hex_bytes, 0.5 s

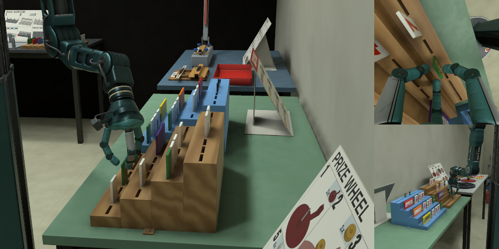R -159 441 1104, 0 100 1, -40 -1 92, 33, tips 0 -25 152, 21 12 152, -22 13 153. Base. Camera 519, 0 30 95, 100 1 0

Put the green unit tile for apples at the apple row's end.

8157F28788037F9801C9F80082C8087DC7ED80B81F7EC806800800800
